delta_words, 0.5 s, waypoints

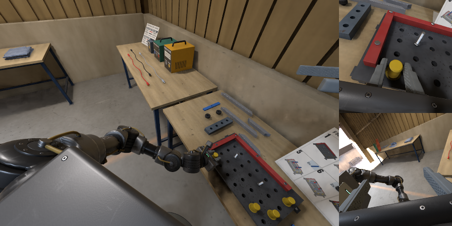R 291 133 231, -90 12 43, 44 22 87, 110. L 246 650 317, 74 54 40, 48 0 -88, 34. Base. Camera 727, 0 72 70, 100 0 0

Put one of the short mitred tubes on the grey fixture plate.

R right 37 down 89 away 35 tipnear 2 cw 7 tipright 7 close 61 L left 60 up 69 away 15 tipnear 1 ccw 4 tipleft 1 B500500500
